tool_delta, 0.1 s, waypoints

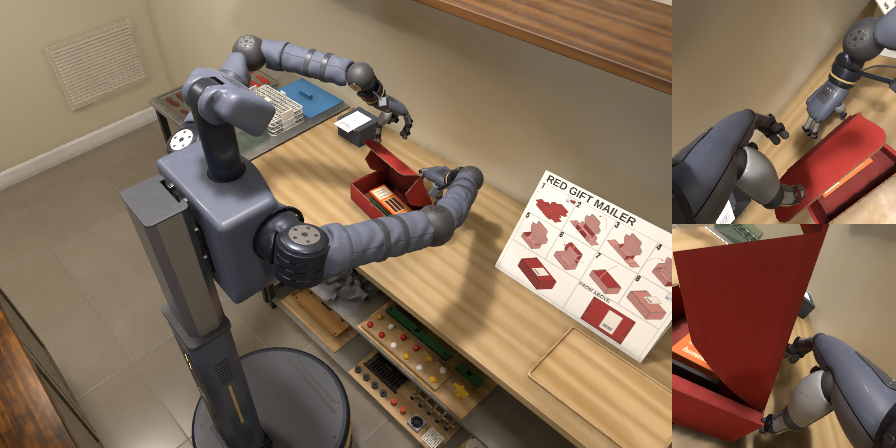R 232 1117 1255, -13 96 23, -46 -26 85, 84, tips 15 -3 125, 24 96 125, 6 96 125, -10 40 66, -22 39 60. L 116 908 1272, -8 100 -3, -92 -9 -39, 64, tips 15 -7 124, 24 -86 125, 6 -86 125, -10 -40 66, -21 -39 59. Base. Camera 1975, -3 70 71, 100 5 0

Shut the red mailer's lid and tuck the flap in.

R501504505499499501499t500500500i500500500m500500500r500500500l500500500 L548491516499500500500i500500500m500500500r500500500l500500500 B500500500
